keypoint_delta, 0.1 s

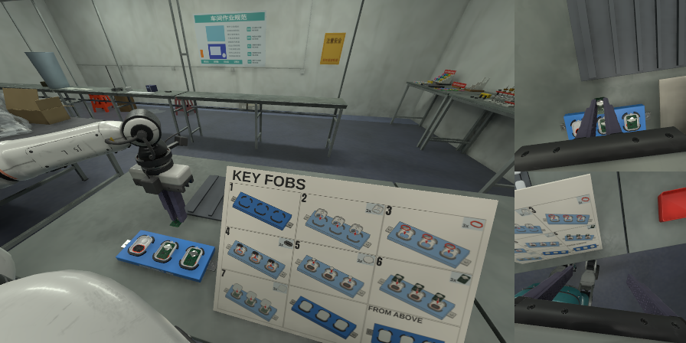R 292 190 2, 0 100 0, 85 0 -53, 128. L -223 379 330, 1 100 1, 98 0 -22, 15. Base. Camera 1262, 0 57 82, 100 0 0

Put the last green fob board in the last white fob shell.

R500500500500500500500500500 L453502470494500499503500497
